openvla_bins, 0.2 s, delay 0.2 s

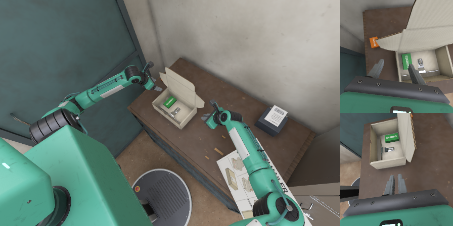R 194 24 920, -37 -1 93, 67 -70 26, 10. L -80 -174 1016, 52 10 85, 51 76 -41, 71. Base. Camera 1004, -14 -45 -88

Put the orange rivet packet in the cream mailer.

128 128 128 128 128 128 24 116 99 149 132 134 169 175 128 128 128
